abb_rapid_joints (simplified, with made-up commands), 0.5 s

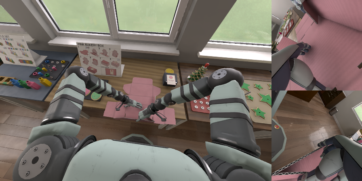R joints 101 17 34 115 3 -8 -119, 300 -22 67, 1 2 -100, -43 90 2, 56, tips 13 -7 103, 13 88 104, 5 37 63, -8 34 56. L joints 91 20 27 95 -9 -7 -107, 401 68 -2, 2 -2 -100, 0 100 -2, 81, tips 13 31 89, 18 -110 89, 4 -111 91, -10 -111 88. Torso joints 760. Base. Head 7 58. Camera 120 9 739, 52 7 -85, 12 -99 0
T_ROB_R: MoveAbsJ [100.6,16.6,33.5,114.9,2.6,-7.7,-118.5], v10, fine, tool0;
T_ROB_R: g_MoveTo 56.5;
T_ROB_R: Set_thumb [12.8,-6.6,103.2];
T_ROB_R: Set_index [12.6,88.3,104.0];
T_ROB_R: Set_middle [5.2,36.7,62.8];
T_ROB_R: Set_ring [-8.4,34.0,55.5];
T_ROB_L: MoveAbsJ [90.7,19.8,26.8,94.5,-9.3,-7.4,-106.7], v10, fine, tool0;
T_ROB_L: g_MoveTo 80.6;
T_ROB_L: Set_thumb [12.9,31.4,89.1];
T_ROB_L: Set_index [18.1,-110.4,89.1];
T_ROB_L: Set_middle [3.6,-110.8,90.5];
T_ROB_L: Set_ring [-10.3,-111.0,87.6];
Set_torso [759.8];
Set_base [0.0,0.0,0.0];
Set_head [7.1,58.0];

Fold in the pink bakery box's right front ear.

T_ROB_R: MoveAbsJ [96.9,18.3,35.5,118.5,-0.2,3.9,-111.4], v50, fine, tool0;
T_ROB_R: g_MoveTo 55.6;
T_ROB_R: Set_thumb [12.4,-6.0,103.4];
T_ROB_R: Set_index [12.5,89.7,103.7];
T_ROB_R: Set_middle [5.2,36.7,62.9];
T_ROB_R: Set_ring [-8.3,34.0,55.6];
T_ROB_L: MoveAbsJ [90.0,18.1,26.6,93.4,-7.2,-6.9,-105.6], v20, fine, tool0;
T_ROB_L: Set_thumb [13.4,30.9,89.4];
T_ROB_L: Set_index [18.2,-110.5,89.0];
T_ROB_L: Set_middle [4.0,-105.7,95.5];
T_ROB_L: Set_ring [-10.2,-110.7,87.8];
Set_torso [759.0];
Set_base [0.1,0.0,0.0];
